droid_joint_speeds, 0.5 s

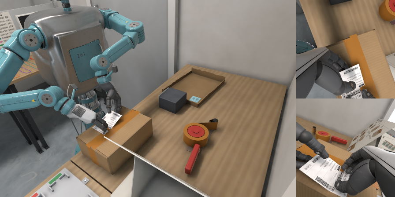R joints 15 61 -24 122 43 -47 55, 467 -250 122, 12 42 -90, 99 -4 11, 31, tips 17 25 124, 21 72 125, 4 70 124. L joints 90 -9 -102 84 -119 69 30, 466 -177 142, 46 -71 -53, 0 -60 80, 28, tips 15 -27 124, 21 -72 125, 4 -68 125. Torso joints 324. Base. Camera 990 -578 645, -51 64 -57, 81 59 -6

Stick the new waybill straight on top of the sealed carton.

[0.00, 0.00, 0.00, 0.00, 0.00, 0.00, 0.00, 0.55, -0.004, -0.007, 0.001, 0.000, 0.000, 0.000, -0.002, 0.005, 0.001, 0.00, 0.00, 0.00, 0.00, 0.00, 0.00, 0.00, 0.72, 0.000, 0.000, 0.000, -0.001, 0.003, 0.001, 0.000, 0.002, 0.001, 0.000, 0.000, 0.000, 0.000]
